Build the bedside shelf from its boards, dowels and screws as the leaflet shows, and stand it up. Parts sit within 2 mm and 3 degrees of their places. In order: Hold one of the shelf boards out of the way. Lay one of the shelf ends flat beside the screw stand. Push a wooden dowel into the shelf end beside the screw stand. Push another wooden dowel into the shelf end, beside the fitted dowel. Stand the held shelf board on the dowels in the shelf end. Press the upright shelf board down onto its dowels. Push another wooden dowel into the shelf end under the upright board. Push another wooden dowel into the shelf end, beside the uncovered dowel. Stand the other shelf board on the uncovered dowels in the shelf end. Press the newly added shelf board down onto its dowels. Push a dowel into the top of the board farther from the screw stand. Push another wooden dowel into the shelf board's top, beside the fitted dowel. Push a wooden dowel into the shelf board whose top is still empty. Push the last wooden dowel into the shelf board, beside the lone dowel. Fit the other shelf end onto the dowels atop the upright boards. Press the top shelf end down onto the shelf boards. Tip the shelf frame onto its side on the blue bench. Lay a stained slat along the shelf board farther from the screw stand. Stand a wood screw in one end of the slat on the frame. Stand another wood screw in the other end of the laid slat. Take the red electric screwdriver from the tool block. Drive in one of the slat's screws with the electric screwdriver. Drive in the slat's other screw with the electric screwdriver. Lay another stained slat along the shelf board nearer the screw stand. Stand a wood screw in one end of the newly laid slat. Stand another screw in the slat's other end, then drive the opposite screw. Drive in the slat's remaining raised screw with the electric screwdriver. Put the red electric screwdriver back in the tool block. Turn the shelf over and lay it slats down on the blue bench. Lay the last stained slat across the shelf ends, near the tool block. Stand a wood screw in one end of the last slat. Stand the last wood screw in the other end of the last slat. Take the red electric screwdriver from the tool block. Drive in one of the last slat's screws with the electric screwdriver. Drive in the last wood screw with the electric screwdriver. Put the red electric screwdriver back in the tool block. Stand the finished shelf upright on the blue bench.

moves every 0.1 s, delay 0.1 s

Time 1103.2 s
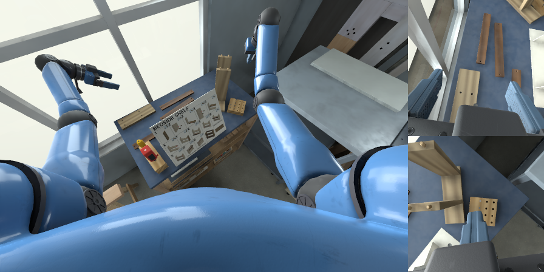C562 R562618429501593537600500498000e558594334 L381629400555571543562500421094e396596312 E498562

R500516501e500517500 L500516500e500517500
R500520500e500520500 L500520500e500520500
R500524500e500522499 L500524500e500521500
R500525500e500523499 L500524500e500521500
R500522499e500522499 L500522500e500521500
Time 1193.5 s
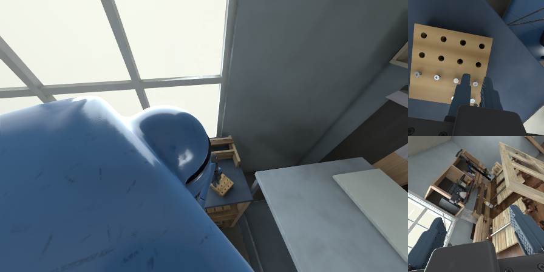C546 R623524077540501408433569472094e599603132 L521716347518596481428500431018e486658282 E562546

L499510500
L499505500
hold
L500500500
L500500500500499500497
L500500500500499500508
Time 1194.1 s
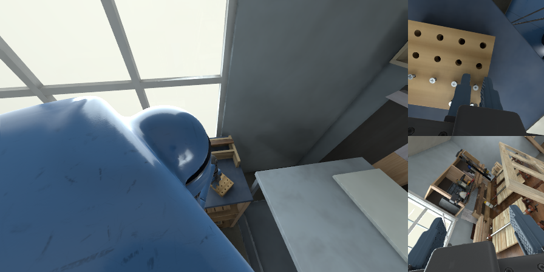C546 R623524077540501408433569472094e598603132 L521720347518597481428500431018e486658282 E562546

hold
hold
hold
L500500500500501500497
hold
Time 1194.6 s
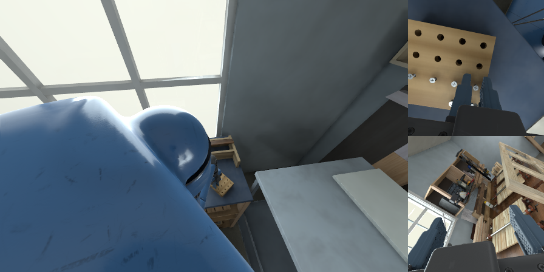C546 R623524077540501408433569472094e598603132 L521720347519597482429500430016e486658282 E562546

hold
L500499500500499500497
hold
L500500500500500500497
hold
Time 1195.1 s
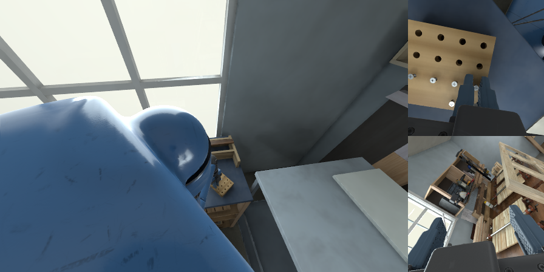C546 R623524077540501408433569472094e598603132 L521719347519597482429500430011e486658282 E562546

hold
hold
L500499500
L500490500
L500481500
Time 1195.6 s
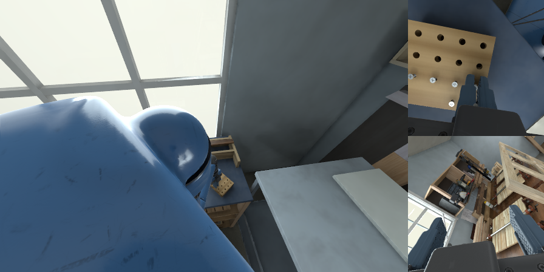C546 R623524077540501408433569472094e598603132 L521719347518597482428500430007e486658282 E562546

L500478500
L500479500
L500487500
hold
hold
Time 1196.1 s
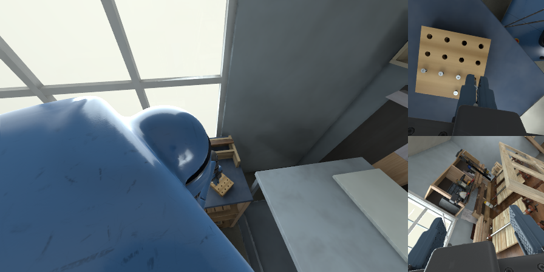C546 R623524077540501408433569472094e598603132 L521709347518597482428501430007e486658282 E562546

L504496516501495500500
L509492532503490500500
L512488542504487499500
L513485546504485499500
L512482548503484499500
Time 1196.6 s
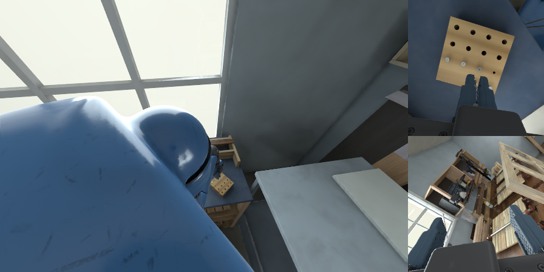C546 R623524077540501408433569472094e599603132 L524706359521597488438504422007e488658290 E562546

L511480548503483499500
L511478548502483500500
L511476547501482500500
L510475545500482500500
L508474543499482500500
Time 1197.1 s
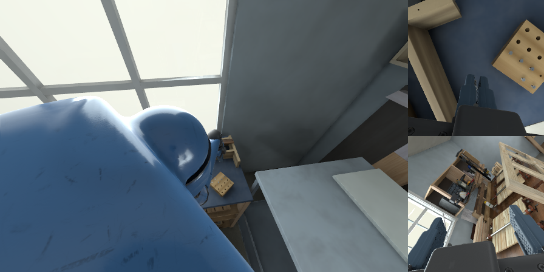C546 R623524077540501408433569472094e599603132 L531695385524597499467507406007e495653311 E562546

L507474540498482501500
L507474536498482502500
L507475532497482502500
L506477528496483502500
L505480525495483503500
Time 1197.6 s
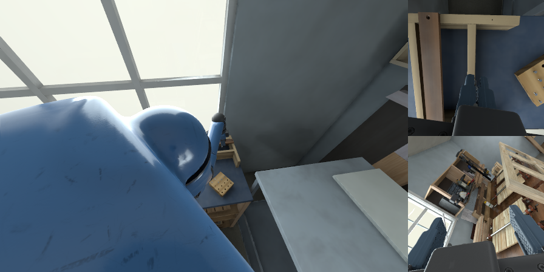C546 R623524077540501408433569472094e598603132 L535681407521598503501502400007e501643331 E562546

L505482522495483504500
L506485519496483504500
L507489518496482504500
L508493516497482503500
L509497514498483503500
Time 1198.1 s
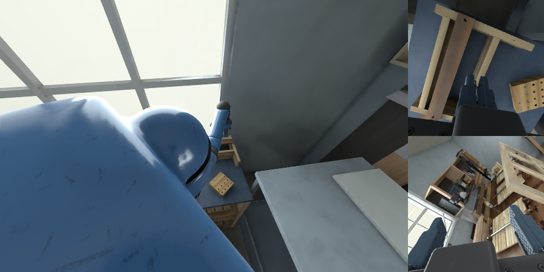C546 R623524077540501408433569472094e598603132 L538672419514599499535495406007e506631345 E562546

L511503514499482503500
L513507514500482503500
L514513513502482502500
L516518513504483501500
L517522513505483499500
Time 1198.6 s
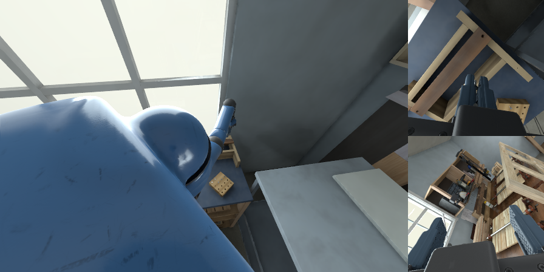C546 R623524077540501408433569472094e598603132 L545675427508600502565496424007e512622351 E562546

L518524512507484498500
L518525511508485497500
L517524510508487495500
L515521508508490495500
L512517506507492496500
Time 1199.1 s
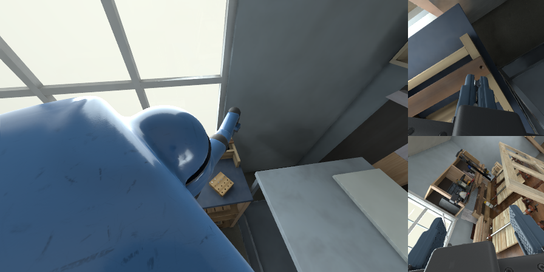C546 R623524077540501408433569472094e598603132 L555688433510598516584500446007e517620352 E562546

L506509503
L502502501501499499500
hold
hold
L499502499501500500500
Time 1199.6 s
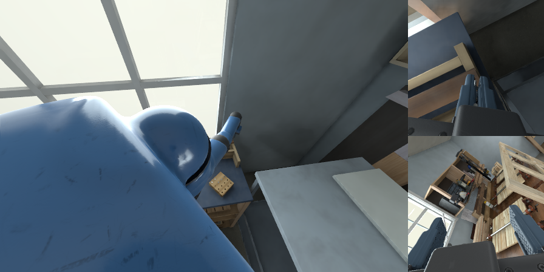C546 R623524077540501408433569472094e598603132 L558693435512597523588500453007e518620351 E562546

L500504499501500501500
L500505499501500502500
L500503499
L500502499
L500501500
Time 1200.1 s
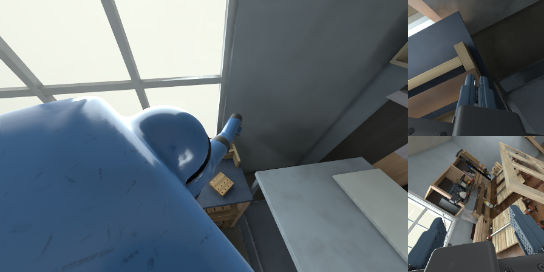C546 R623524077540501408433569472094e598603132 L558695435510596524588502453007e518621350 E562546

L500502500
L499503500
L499503500
L500504500
L500504500
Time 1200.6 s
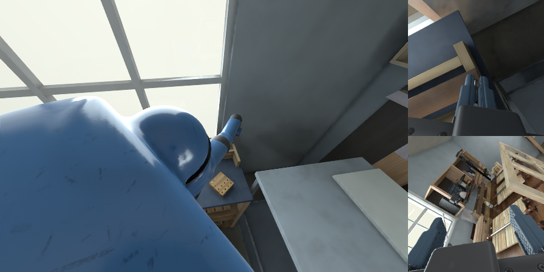C546 R623524077540501408433569472094e598603132 L558696435510596524588502453007e518620350 E562546

L500504500
L500504500
L500504500500500500511
L500502500
hold
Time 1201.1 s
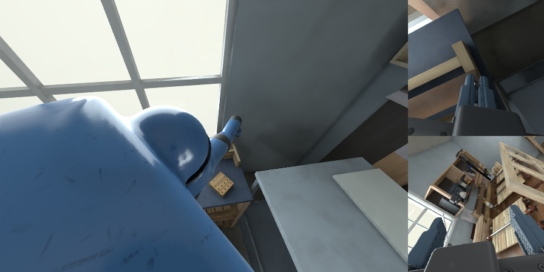C546 R623524077540501408433569472094e598603132 L558699435510596524588502453007e519618351 E562546

hold
hold
hold
L499498500
L500491500
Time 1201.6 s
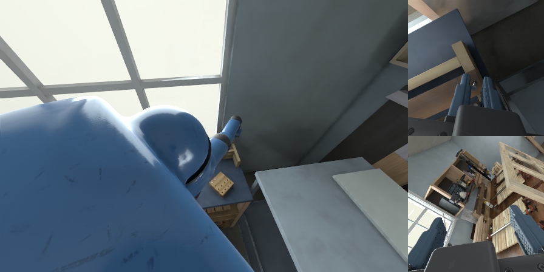C546 R623524077540501408433569472094e598603132 L558699435510596524588502453018e519618351 E562546

L500485500
L500489499
hold
hold
hold
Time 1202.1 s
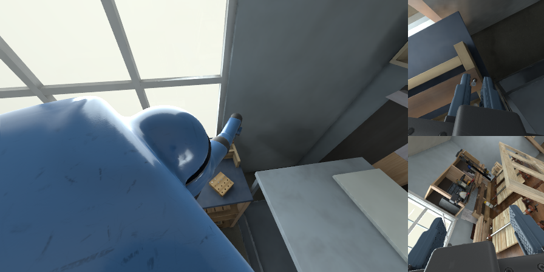C546 R623524077540501408433569472094e599603132 L558694434510596524588502453018e518621350 E562546

L493497494499502500500
L486494485498504500500
L485497472498506500500
L488501460498507501500
L488507453497506502500
